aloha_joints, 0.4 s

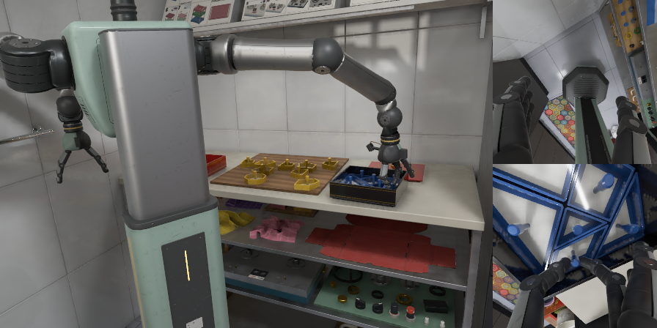R joints 92 143 -124 62 -53 13 101, -210 -757 58, 1 -11 -99, 6 -99 11, 11, tips 0 -15 145, 23 91 138, 0 14 147, -23 90 139. L joints 113 28 -127 132 -57 -1 -85, 371 135 166, 0 0 -100, -4 -100 0, 126, tips 0 76 145, 23 -74 147, 0 -74 147, -23 -74 147. Torso joints 787. Base. Camera -961 277 495, 82 -50 -27, -53 -84 -7
[1.969, 0.484, -2.220, 2.300, -1.002, -0.024, -1.490, 1.00, 0.000, 0.076, 0.145, 0.023, -0.074, 0.147, 0.000, -0.074, 0.147, -0.023, -0.074, 0.147, 1.601, 2.494, -2.163, 1.081, -0.925, 0.222, 1.767, 0.09, 0.000, -0.015, 0.145, 0.023, 0.091, 0.138, 0.000, 0.014, 0.147, -0.023, 0.090, 0.139, 0.787, 0.000, 0.000, 0.000]

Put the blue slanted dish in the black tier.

[1.969, 0.485, -2.220, 2.300, -1.002, -0.025, -1.491, 1.00, 0.000, 0.076, 0.145, 0.023, -0.074, 0.147, 0.000, -0.074, 0.147, -0.023, -0.074, 0.147, 1.543, 2.515, -2.103, 1.136, -0.956, 0.225, 1.787, 0.14, 0.000, -0.018, 0.145, 0.023, 0.091, 0.138, 0.000, 0.018, 0.147, -0.023, 0.092, 0.138, 0.787, 0.000, 0.000, 0.000]
